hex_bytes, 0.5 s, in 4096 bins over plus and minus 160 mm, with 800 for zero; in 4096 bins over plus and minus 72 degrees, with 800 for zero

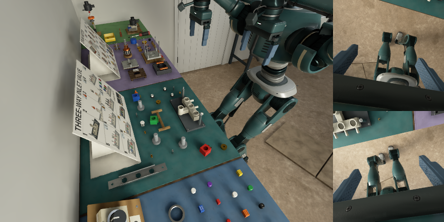R 137 326 795, 0 100 0, -35 0 94, 110. L 310 300 578, 0 100 0, -35 0 94, 110. Base. Camera 617, -2 71 70, 100 3 0

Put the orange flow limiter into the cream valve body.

800800800800800800000800800800800800800000C33BEE7FA
